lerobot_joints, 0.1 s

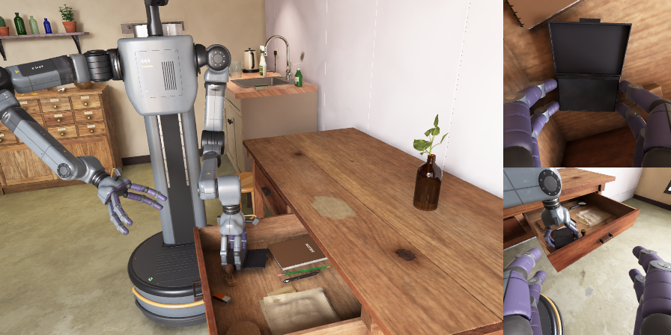R joints 86 68 -128 115 -132 -5 -72, 502 -82 217, 46 71 -53, 84 -54 0, 151, tips 22 -88 176, 22 87 176, -22 87 176, -22 -87 176. L joints 1 -8 -5 88 -8 -90 168, 539 207 27, 1 0 -100, 95 -30 1, 105, tips 22 63 177, 22 -61 177, -22 -61 177, -22 63 177. Torso joints 604. Camera 1596 121 765, -92 14 -36, 17 98 -5
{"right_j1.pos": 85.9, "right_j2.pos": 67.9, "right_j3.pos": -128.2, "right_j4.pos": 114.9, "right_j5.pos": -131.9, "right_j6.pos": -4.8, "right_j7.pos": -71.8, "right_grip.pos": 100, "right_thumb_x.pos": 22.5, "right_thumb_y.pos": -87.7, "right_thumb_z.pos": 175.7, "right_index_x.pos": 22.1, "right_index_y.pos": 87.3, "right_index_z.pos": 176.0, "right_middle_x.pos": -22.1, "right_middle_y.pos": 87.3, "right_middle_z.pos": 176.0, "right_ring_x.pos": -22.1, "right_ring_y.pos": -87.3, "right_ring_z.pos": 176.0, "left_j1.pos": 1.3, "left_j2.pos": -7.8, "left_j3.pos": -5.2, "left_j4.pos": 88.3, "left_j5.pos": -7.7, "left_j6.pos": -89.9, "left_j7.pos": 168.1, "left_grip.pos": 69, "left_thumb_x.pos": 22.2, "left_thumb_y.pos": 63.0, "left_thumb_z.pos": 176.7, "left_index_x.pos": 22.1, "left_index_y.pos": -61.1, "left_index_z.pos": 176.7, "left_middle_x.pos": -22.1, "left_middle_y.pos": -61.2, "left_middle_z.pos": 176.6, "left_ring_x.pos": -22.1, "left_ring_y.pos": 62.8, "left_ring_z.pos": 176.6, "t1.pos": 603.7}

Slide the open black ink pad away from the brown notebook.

{"right_j1.pos": 86.0, "right_j2.pos": 67.9, "right_j3.pos": -128.4, "right_j4.pos": 114.9, "right_j5.pos": -132.0, "right_j6.pos": -4.8, "right_j7.pos": -71.7, "right_grip.pos": 100, "right_thumb_x.pos": 22.7, "right_thumb_y.pos": -87.7, "right_thumb_z.pos": 175.8, "right_index_x.pos": 22.1, "right_index_y.pos": 87.2, "right_index_z.pos": 176.1, "right_middle_x.pos": -22.1, "right_middle_y.pos": 87.2, "right_middle_z.pos": 176.1, "right_ring_x.pos": -22.1, "right_ring_y.pos": -87.2, "right_ring_z.pos": 176.1, "left_j1.pos": 1.5, "left_j2.pos": -7.5, "left_j3.pos": -5.4, "left_j4.pos": 87.0, "left_j5.pos": -7.5, "left_j6.pos": -89.0, "left_j7.pos": 168.7, "left_grip.pos": 60, "left_thumb_x.pos": 22.2, "left_thumb_y.pos": 58.0, "left_thumb_z.pos": 176.7, "left_index_x.pos": 22.1, "left_index_y.pos": -52.1, "left_index_z.pos": 176.7, "left_middle_x.pos": -22.1, "left_middle_y.pos": -52.2, "left_middle_z.pos": 176.6, "left_ring_x.pos": -22.1, "left_ring_y.pos": 51.8, "left_ring_z.pos": 176.6, "t1.pos": 603.4}
